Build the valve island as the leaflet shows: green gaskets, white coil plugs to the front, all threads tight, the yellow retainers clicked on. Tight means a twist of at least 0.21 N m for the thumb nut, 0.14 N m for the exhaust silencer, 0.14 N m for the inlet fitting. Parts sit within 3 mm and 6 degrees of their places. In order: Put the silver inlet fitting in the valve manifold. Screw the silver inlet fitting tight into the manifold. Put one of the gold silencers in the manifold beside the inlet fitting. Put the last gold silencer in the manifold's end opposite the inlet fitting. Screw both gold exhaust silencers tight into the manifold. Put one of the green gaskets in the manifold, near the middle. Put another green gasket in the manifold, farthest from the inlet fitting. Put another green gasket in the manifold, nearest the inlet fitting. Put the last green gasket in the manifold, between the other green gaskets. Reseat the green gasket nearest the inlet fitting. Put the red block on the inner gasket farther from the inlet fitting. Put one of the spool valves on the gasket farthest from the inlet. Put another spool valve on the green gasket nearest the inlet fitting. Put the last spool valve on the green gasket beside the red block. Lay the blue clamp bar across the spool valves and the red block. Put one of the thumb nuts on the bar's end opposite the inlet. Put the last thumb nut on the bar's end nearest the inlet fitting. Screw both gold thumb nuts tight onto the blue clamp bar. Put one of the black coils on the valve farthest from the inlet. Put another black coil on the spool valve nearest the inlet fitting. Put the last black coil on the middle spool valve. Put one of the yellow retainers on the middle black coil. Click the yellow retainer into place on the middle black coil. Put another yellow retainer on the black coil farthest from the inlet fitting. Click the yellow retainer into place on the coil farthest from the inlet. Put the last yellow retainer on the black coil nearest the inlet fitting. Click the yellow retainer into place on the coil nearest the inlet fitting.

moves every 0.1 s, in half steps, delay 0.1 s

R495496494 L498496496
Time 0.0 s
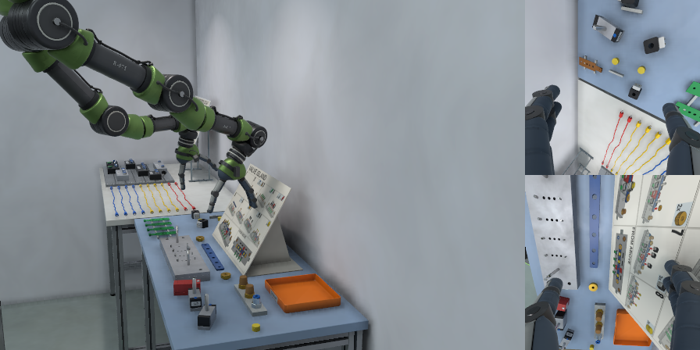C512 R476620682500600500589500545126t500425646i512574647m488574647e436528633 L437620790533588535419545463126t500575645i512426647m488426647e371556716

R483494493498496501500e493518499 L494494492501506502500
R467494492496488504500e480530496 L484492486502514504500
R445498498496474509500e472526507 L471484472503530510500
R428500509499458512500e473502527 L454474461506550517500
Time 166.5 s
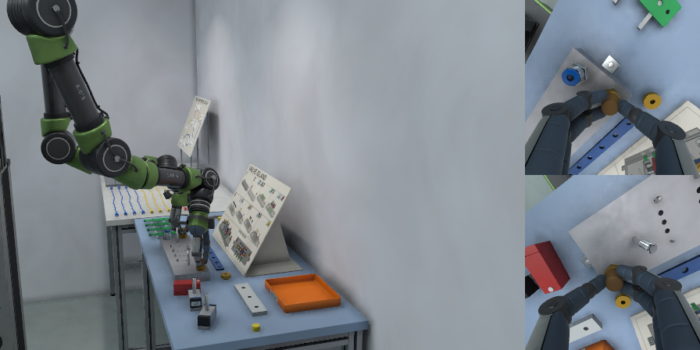C512 R453652645501600501513499599011t500485644i512513646m488514646e399566604 L431652722499600499561501579011t500514643i512485646m488486645e340573684

Rt500524487i500480491m500479490 Lt500476487
Rt500512495i500490496m500489496 Lt500482492i500517493m500516493
R499496498498498501500t500499500i500500501m500500501 Lt500481491i500518492
R499494498498496501500t500498500i500502500m500502500 Lt500483492i500517493m500515493
Rt500498500i500503500m500503500 Lt500481491m500516493
R498498496500468500500t500497499i500503499m500504499 Lt500484493i500515494m500514494
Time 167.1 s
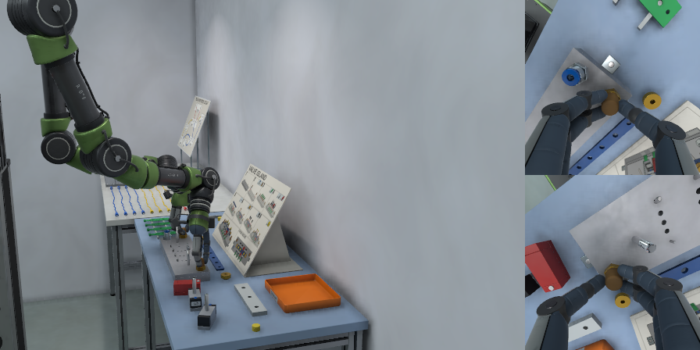C512 R454652645500600500512500599016t500482644i512516646m488516647e399566604 L431652721499600499561501579011t500514644i512485646m488486645e340573684

R499498498500426500500t500497500i500503500 Lt500481491i500518493m500516493
R499500498500388500500t500498500m500503500 Lt500482492i500517493m500515493
R499498498500372500500t500499501i500504500m500504500 Lt500479490i500519492m500517492
R501498497499396498500t500498501 Lt500484493i500515494m500514494
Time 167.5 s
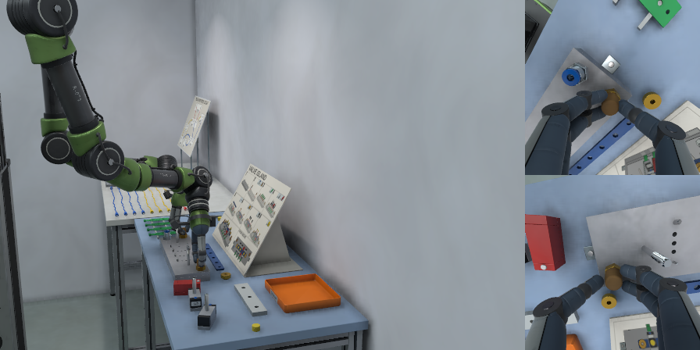C512 R454652645499600500459500591022t500480644i512519646m488520646e393569599 L431652721499600499561501579011t500514644i512485646m488486645e340573684

R501498497499438498500t500498501i500503500
Rt500498501
Rt500498501
hold
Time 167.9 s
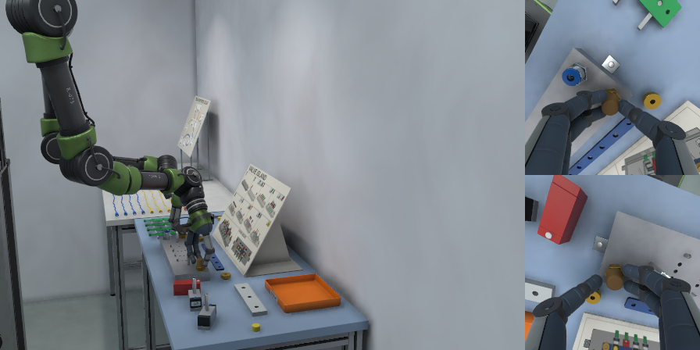C512 R454652645500600499436500576027t500478645i512521646m488522646e389570596 L431652721499600499561501579011t500514644i512485646m488486645e340573684

Rt500500501 Lt500481491i500517493m500516493
Rt500509500i500492500m500492500 Lt500478489i500520491m500518492
Rt500511500i500489501m500489501 Lt500475486i500522489m500521490
R497498499502502499500t500506499 Lt500481491i500518493m500516493
Rt500501500i500499500m500501500 Lt500484493i500515494m500514494
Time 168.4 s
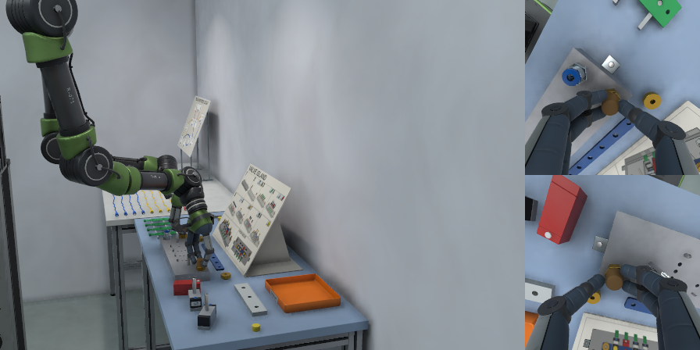C512 R454652645500600500436500577015t500484646i512516647m488516647e389570596 L431652721499600499561501579011t500514644i512485646m488486645e340573684

R499500498500504500500t500513495i500492496m500492496
Rt500523488i500485492m500485492
R499500498500512500500t500526486i500481491m500481491
R497498499500526500500m500481491 Lt500482491i500516493m500515493
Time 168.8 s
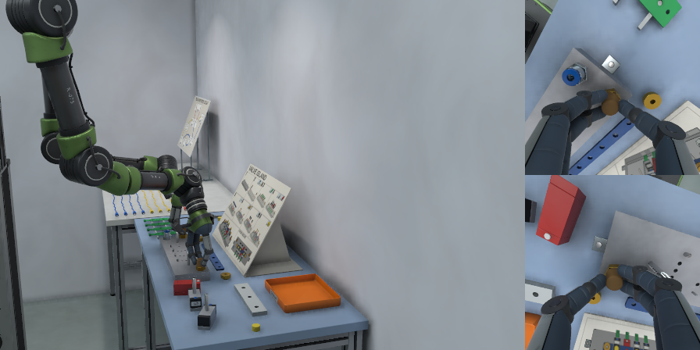C512 R454652645500600500437500578012t500486645i512514646m488515646e389570596 L431652721499600499561501579011t500514644i512485646m488486645e340573684

R497498499500542500500t500526485i500480490m500479490 Lt500479490i500519492m500517492
R497496499500550500500t500528484i500479490m500477489 Lt500477488i500521491m500520491
R497496499500554500500 Lt500475487i500522490m500521490
R497496499500556500500
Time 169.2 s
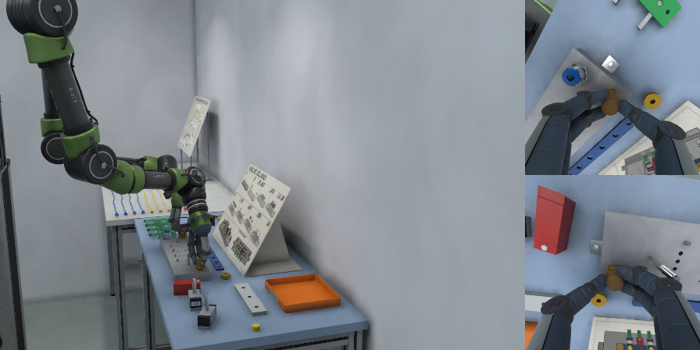C512 R454652645500600500457500590011t500487644i512513646m488515646e393569599 L431652721499600499561501579011t500514644i512485646m488486645e340573684

R498496501500556500500
R500496500500556500500m500475488 Lt500481491i500517493m500516493
R501496502499546498500 Lt500484493i500515494m500514494
hold
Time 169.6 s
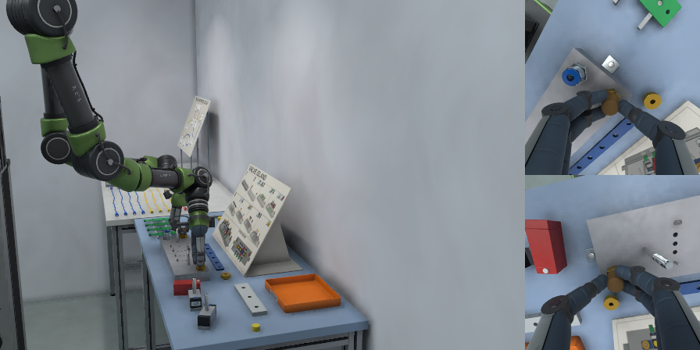C512 R453652645499600500488500599010t500487644i512511645m488517646e396568602 L431652721499600499561501579011t500514644i512485646m488486645e340573684

Rt500526485i500483491m500472487
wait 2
Lt500488495i500511496m500510496
L497498499500498500500t500497499i500503499m500503499
Lt500501500i500499500m500499500
